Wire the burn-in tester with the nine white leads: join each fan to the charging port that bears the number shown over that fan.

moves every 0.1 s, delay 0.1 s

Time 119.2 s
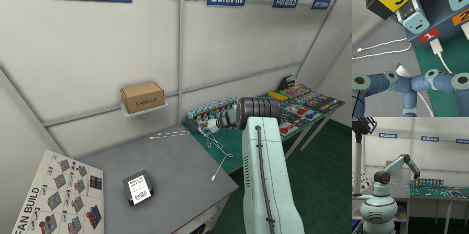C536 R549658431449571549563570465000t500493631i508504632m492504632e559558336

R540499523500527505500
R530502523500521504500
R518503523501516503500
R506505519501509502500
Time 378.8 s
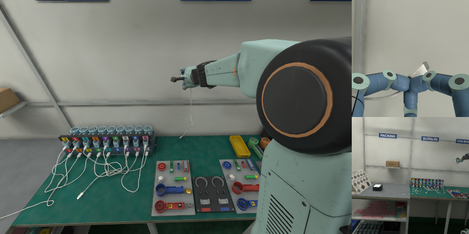C536 R512560421479537590539418543000t500491633i505503631m492505633e538515282

R483481495502504504500
R487488496500503503500
R487488495500502502500
R487489495499502502500
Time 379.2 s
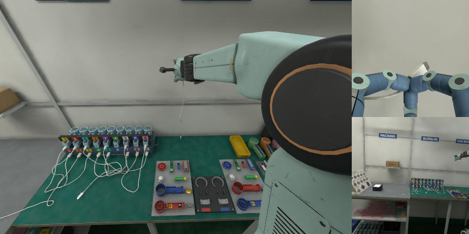C536 R504551419483532593547419536000t500491633i505503631m492505633e537513278

R488489496499502503500
R487490496500502503500
R484488493500503504500
R469478486498505508500
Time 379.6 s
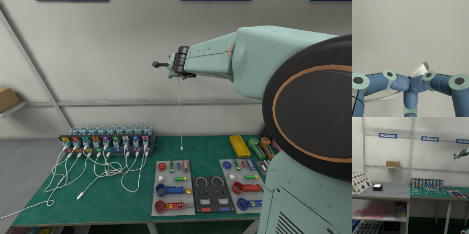C536 R498547417485532594551422535000t500491633i505503631m492505633e536513276

R454469477495506513500
R449467470493505517500
R454469465492503517500
R460472457492500513500t500506496i494496496m508495494
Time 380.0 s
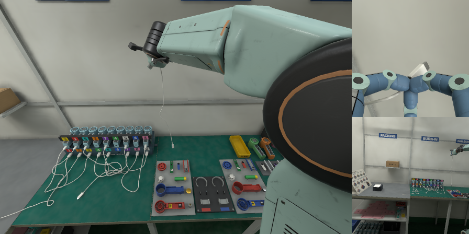C536 R479535406486536592569437535000t500491633i505503631m492505633e535513275

R465476450494496509500t500507496i493496495
R470483444494494508500t500507495m509494493
R472490440494493507500
R473498440494491505500
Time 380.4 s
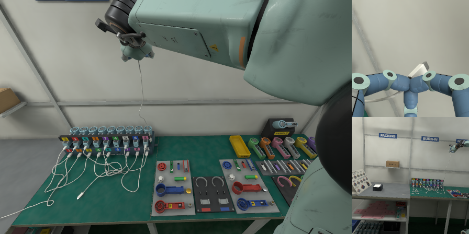C536 R464525383476542587575451545000t500491633i505503631m492505633e539511268

R472506442493490504500
R469517446492491504500
R465526451492492504500
R464535457492494502500
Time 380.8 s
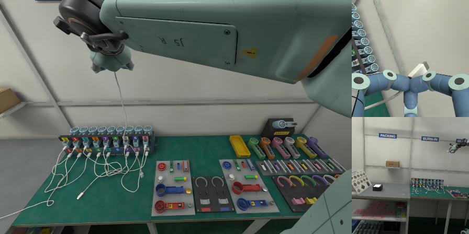C536 R450530358462548579571461558000t500491633i505503631m492505633e547510263

R463543464493495500500
R463549471494495498500
R463553477495496497500
R465555482496497497500t500506496m508495494
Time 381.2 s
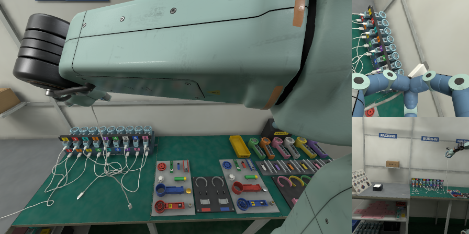C536 R434549343458556571567466566000t500491633i505503631m492505633e543511266

R466557487497498496500i495497496
R467560491497500496500t500505497m507495495
R469561495497502496500
R471561499498503496500
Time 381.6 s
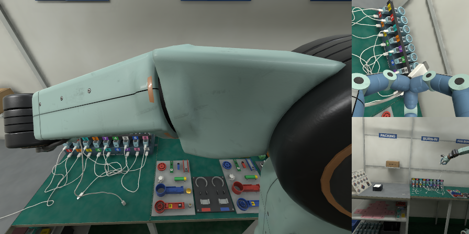C536 R420574338461561569565465568000t500491633i505503631m492505633e528513270

R473561502498505497500
R476563506498506498500
R480563510498506498500
R484564515497507498500t500506496i494496496m508495494
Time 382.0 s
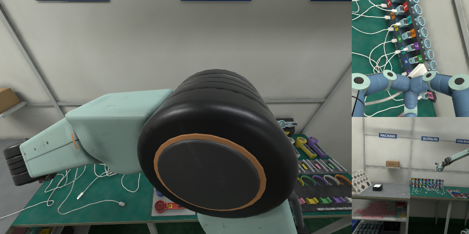C536 R409601340469565570568464563000t500491633i505503631m492505633e507521276

R487563520497508498500t500507495i493496495m509494493
R491563523497509498500i492495494m510494492
R494561526497509499500
R498560530497509499500
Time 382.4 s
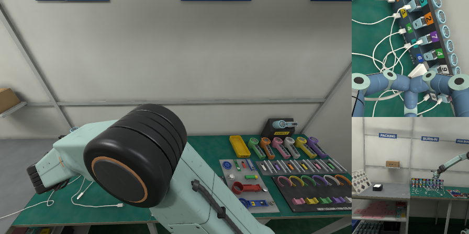C536 R405629349481569570575464556000t500491633i505503631m492505633e489535283

R501558534498509499500
R502556537499508499500
R504553538499506499500
R505547538499505500500
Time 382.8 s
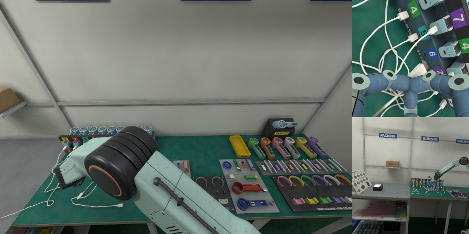C536 R406655364491571570581464547000t500491633i505503631m492505633e476554292

R506540536499504501500
R505532531499502502500
R505525525499501502500
R503518518
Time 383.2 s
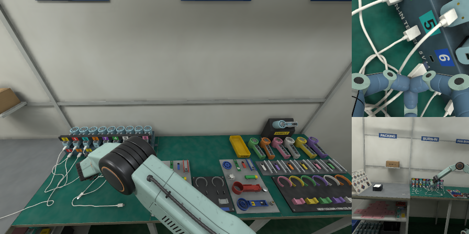C536 R408671378494573568584466543000t500491633i505503631m492505633e472570302

R502512512t500505497i495497497m507495495
R501505505
hold
Ri495497496
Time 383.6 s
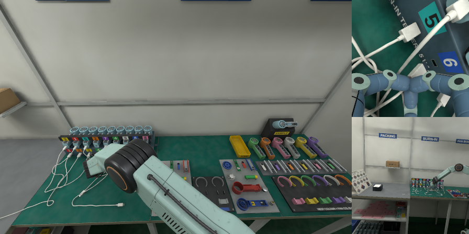C536 R409676382494573568584467543000t500491633i505503632m492505633e472575305

R500500500500501500500
hold
hold
hold
